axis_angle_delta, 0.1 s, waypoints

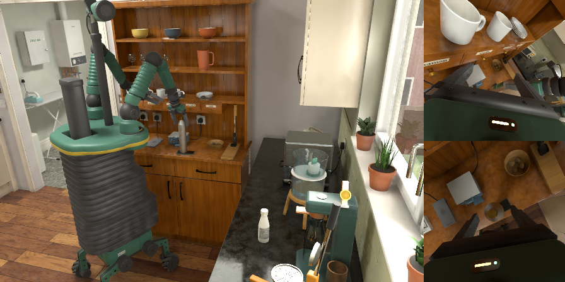R 514 -72 196, 30 8 -95, 25 -97 0, 85. L 505 141 314, 69 -49 -53, -30 -86 41, 110. Base. Camera -832 -1716 893, 66 66 -37, 70 -71 -3

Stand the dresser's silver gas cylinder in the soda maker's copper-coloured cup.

right position: 0.5 0.3 -2.4; rotation: -0.79 0.54 -0.27 0.2
left position: 0.0 0.0 0.0; rotation: -0.31 -0.80 -0.51 0.1
